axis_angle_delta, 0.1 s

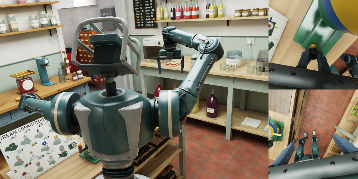R 476 -203 510, 0 0 -100, 0 -100 0, 110. L 368 308 97, 0 1 -100, -18 -98 -1, 24. Base. Camera -737 -257 870, 92 20 -35, 18 -98 -10

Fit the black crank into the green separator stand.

right position: 0.0 0.0 0.0
left position: 0.0 0.0 -0.9; rotation: 0.11 0.99 0.12 0.1; gripper: 1.4
